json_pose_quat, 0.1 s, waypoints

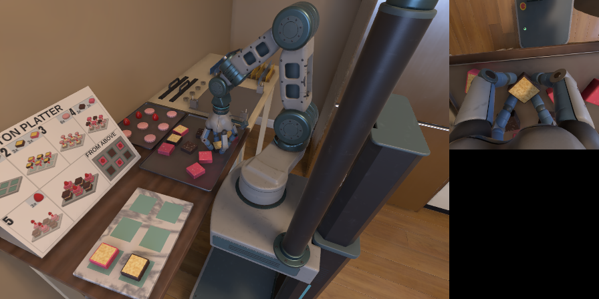R 274 -195 24, 0 0 -100, 77 63 0, 47, tips 0 -33 158, 33 0 158, 0 34 158, -33 0 158. Base. Camera 19 500 645, 24 -72 -66, -93 -36 5
{"arm": {"position": [0.274, -0.195, 0.024], "rotation": [0.001, -0.428, -0.904, -0.002], "gripper": 0.047, "thumb": [0.000, -0.033, 0.158], "index": [0.033, 0.000, 0.158], "middle": [0.000, 0.034, 0.158], "ring": [-0.033, 0.000, 0.158]}, "base": [0.000, 0.000, 0.000]}

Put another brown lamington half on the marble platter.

{"arm": {"position": [0.274, -0.195, 0.027], "rotation": [0.000, -0.424, -0.905, 0.002], "gripper": 0.030, "thumb": [0.000, -0.026, 0.155], "index": [0.023, 0.000, 0.154], "middle": [0.000, 0.023, 0.154], "ring": [-0.024, 0.000, 0.155]}, "base": [0.000, 0.000, -0.001]}
